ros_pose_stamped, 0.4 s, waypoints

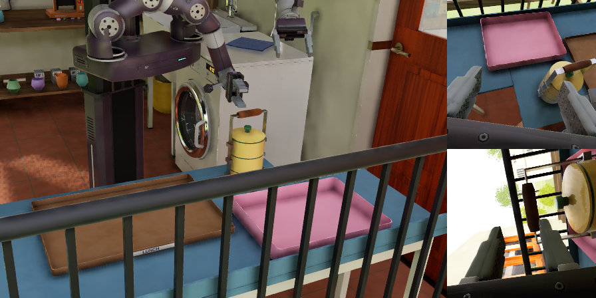R 448 55 264, 81 -58 -2, -2 1 -100, 44. L 531 208 407, 57 -51 -64, -70 -71 -6, 94. Base. Camera 1448 -1245 851, -57 70 -43, 76 65 6
right_pose: {position: {x: 0.4475, y: 0.0545, z: 0.2641}, orientation: {x: -0.328, y: 0.635, z: -0.623, w: 0.318}}
right_gripper: {position: 0.0438}
left_pose: {position: {x: 0.5307, y: 0.2078, z: 0.4070}, orientation: {x: 0.833, y: -0.356, z: 0.401, w: 0.138}}
left_gripper: {position: 0.0940}
base: {forward: 0.0000, left: 0.0000, turn_left: 0.000}

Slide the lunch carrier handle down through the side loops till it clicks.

right_pose: {position: {x: 0.4311, y: 0.0673, z: 0.2780}, orientation: {x: -0.327, y: 0.636, z: -0.624, w: 0.316}}
left_pose: {position: {x: 0.5309, y: 0.2075, z: 0.4070}, orientation: {x: 0.833, y: -0.356, z: 0.400, w: 0.137}}
